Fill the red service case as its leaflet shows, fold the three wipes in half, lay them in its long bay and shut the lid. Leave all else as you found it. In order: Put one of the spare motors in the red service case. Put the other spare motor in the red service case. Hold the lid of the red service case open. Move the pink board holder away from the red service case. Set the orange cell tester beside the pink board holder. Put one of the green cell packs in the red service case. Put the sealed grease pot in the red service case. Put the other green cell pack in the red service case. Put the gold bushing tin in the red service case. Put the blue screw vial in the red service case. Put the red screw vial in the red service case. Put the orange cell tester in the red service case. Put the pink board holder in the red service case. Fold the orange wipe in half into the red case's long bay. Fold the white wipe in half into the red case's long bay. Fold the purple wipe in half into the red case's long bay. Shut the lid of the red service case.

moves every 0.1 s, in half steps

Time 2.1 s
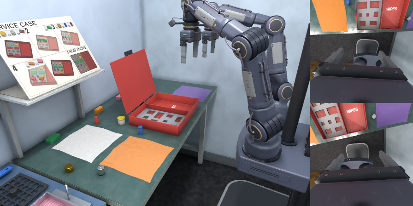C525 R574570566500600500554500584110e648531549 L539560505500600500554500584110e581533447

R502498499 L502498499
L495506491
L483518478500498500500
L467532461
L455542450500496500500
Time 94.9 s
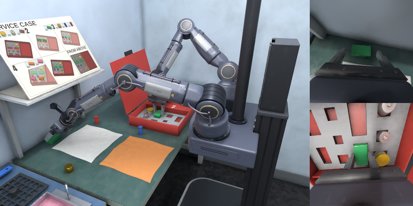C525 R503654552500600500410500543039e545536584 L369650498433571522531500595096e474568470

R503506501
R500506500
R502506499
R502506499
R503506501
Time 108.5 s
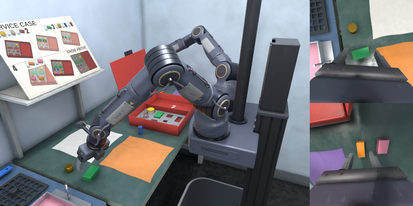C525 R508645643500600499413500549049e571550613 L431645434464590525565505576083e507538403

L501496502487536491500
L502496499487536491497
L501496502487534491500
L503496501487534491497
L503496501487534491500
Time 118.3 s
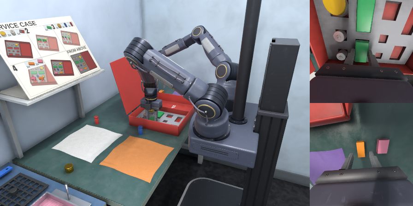C525 R508646643500600499413500549049e571550613 L493653531500600500590500457039e485543472

L502506499
L502506499
L501506497
L501506497
L501506497
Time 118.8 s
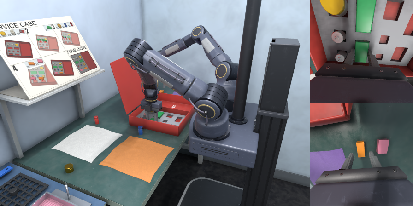C525 R508646643500600499413500549049e571550613 L493655531500600500590500457039e485544473

L501506497
L501498497
hold
hold
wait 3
L499498498500500500507
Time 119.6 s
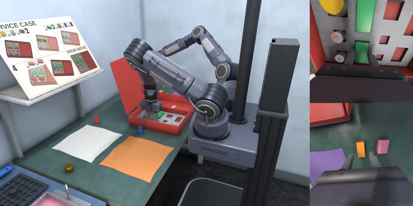C525 R508646643500600499413500549049e571550613 L493655531500600500590500457039e485544473

hold
hold
hold
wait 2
L501474497
L501446497502500499503
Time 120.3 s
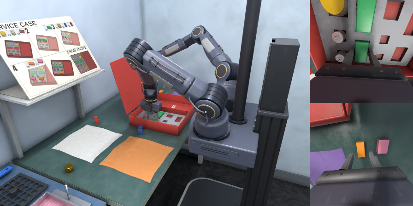C525 R508646643500600499413500549049e571550613 L493653531500600500590500457046e485543472

L497424493
L490420485
L473438467500496500500
L457464448499494498500
L444486434499492498500
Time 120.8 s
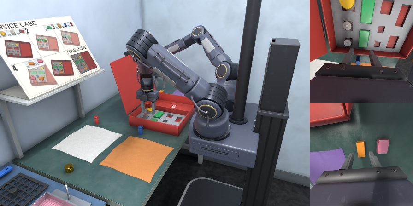C525 R508646643500600499413500549049e571550613 L488637525500600500591500459049e489534460

L434496423500492500500
L432502419500492500500e497504435
L430502420500492500503
L430502420500492500500
L430502419498492501500
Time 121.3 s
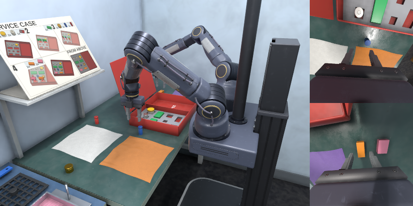C525 R508645643500600499413500549049e571550613 L470637504501600500594499465052e490534443

L432502419498494501500
L430502420501494502500
L433502421501492502500
L433502421500492500500
L431502422500492500500e495522462
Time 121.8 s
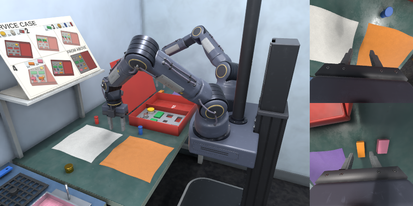C525 R508645643500600499413500549049e571550613 L451638484501600500596500472052e491536431

L431502422500492500503e494524465
L432502419498492501500e492524470
L432500419498492501500
L430502420500492500500
L432502424501492502500
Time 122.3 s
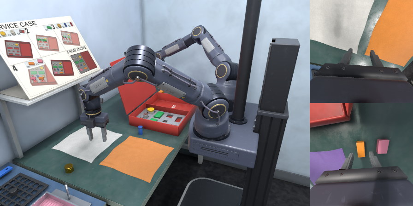C525 R508645643500600499413500549049e571550613 L433639463501600500598499479055e489542424

L433502421501492502500
L433500421500492500500
L435504425500492500500
L436508431498494501500
L443522447499494503500
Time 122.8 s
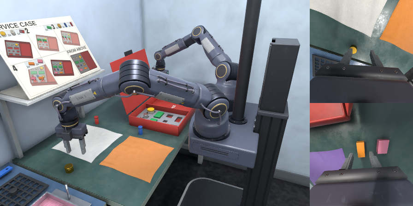C525 R508645643500600499413500549049e571550613 L415640443501600500599499485055e484553421

L456534473
L471538490
L483534502
L495518503
hold
